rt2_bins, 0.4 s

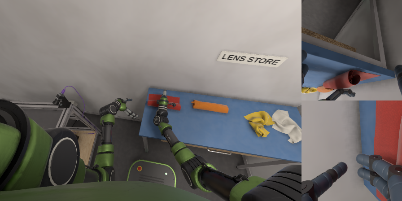R 642 0 916, 90 1 -43, -43 0 -90, 13, tips 0 -15 145, 12 15 147, -12 15 146. L 508 214 877, 30 -57 -77, 88 47 0, 126, tips 0 75 145, 12 -74 147, -12 -74 147. Base. Camera 100 12 1710, 51 9 -86, 17 -99 0

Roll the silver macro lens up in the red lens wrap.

0 104 128 130 128 128 128 229 128 128 128 128 128 128 128 126 128 128 128 128 128 128 128 0 128 128 128 128 128 128 128 128 128 128 128 128
